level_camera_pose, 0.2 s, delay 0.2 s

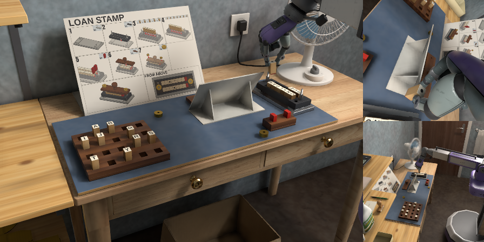R 273 401 1053, 10 98 19, -98 14 -17, 0, tips 15 34 122, 16 62 122, 7 33 71, -8 28 65, -17 31 57. Base. Camera 566, 1 50 87, 100 -1 0
R568600513510598519402514483000t500500500i500500500m500500500r500500500l500500500 B500500500

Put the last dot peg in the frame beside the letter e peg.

R584614526509597521412517456000t502514495i502487496m500499500r500500499l501500502
